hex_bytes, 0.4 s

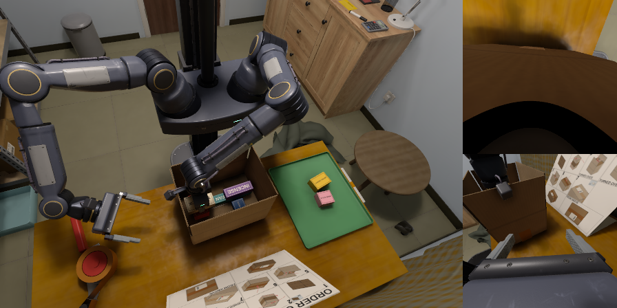R -223 763 221, 90 42 -7, -7 0 -100, 108. L -60 845 319, 0 100 0, -37 0 93, 58. Base. Camera 918, 6 85 52, 100 -7 0

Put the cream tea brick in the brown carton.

8008008008008008000528008008008008008005B5800800800
